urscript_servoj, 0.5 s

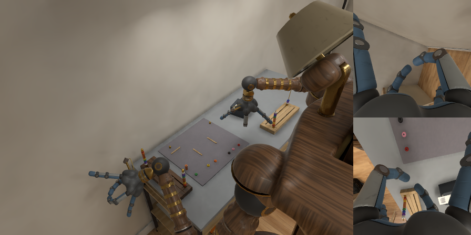R joints 80 74 -93 127 75 -98 106, 510 -384 1001, 0 0 -100, 52 -85 0, 23, tips 0 -21 163, 146 0 157, 0 22 163, -146 0 158. L joints 68 22 -74 123 -43 -98 127, 646 508 1066, 43 83 -36, 79 -54 -28, 12, tips 0 16 163, 144 0 159, 0 -16 163, -143 0 160. Torso joints 392. Base. Camera -98 653 2023, 60 -49 -63, -69 -72 -10
servoj([1.3887, 1.2832, -1.6196, 2.2202, 1.3071, -1.7093, 1.8420]) # right
rq_move(225) # right
set_thumb([0.000, -0.021, 0.163]) # right
set_index([0.146, 0.000, 0.157]) # right
set_middle([0.000, 0.022, 0.163]) # right
set_ring([-0.146, 0.000, 0.158]) # right
servoj([1.1871, 0.3795, -1.2997, 2.1436, -0.7518, -1.7028, 2.2142]) # left
rq_move(239) # left
set_thumb([0.000, 0.016, 0.163]) # left
set_index([0.144, 0.000, 0.159]) # left
set_middle([0.000, -0.016, 0.163]) # left
set_ring([-0.143, 0.000, 0.160]) # left
set_torso([0.392])
set_base([0.000, 0.000, 0.0000])

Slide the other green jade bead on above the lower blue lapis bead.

servoj([1.1494, 1.2005, -1.6609, 2.2345, 1.2202, -1.7259, 2.1432]) # right
rq_move(224) # right
set_middle([0.000, 0.021, 0.163]) # right
set_ring([-0.145, 0.000, 0.158]) # right
servoj([1.1888, 0.3785, -1.3007, 2.1453, -0.7523, -1.7021, 2.2133]) # left
set_index([0.146, 0.000, 0.157]) # left
set_middle([0.000, -0.015, 0.162]) # left
set_ring([-0.147, 0.000, 0.156]) # left
set_base([0.000, 0.000, 0.0004])
